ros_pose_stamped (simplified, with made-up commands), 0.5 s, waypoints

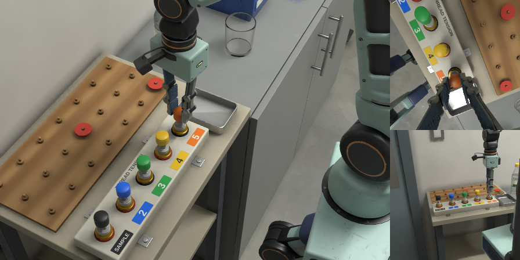R 420 -55 98, 1 0 -100, 96 -30 1, 24. Camera 115 690 961, 22 -62 -76, -94 -35 1
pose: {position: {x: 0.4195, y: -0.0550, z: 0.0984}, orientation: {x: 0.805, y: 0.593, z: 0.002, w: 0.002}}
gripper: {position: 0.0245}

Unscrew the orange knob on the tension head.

pose: {position: {x: 0.4191, y: -0.0540, z: 0.0992}, orientation: {x: 0.402, y: 0.915, z: 0.000, w: 0.006}}
gripper: {position: 0.0187}
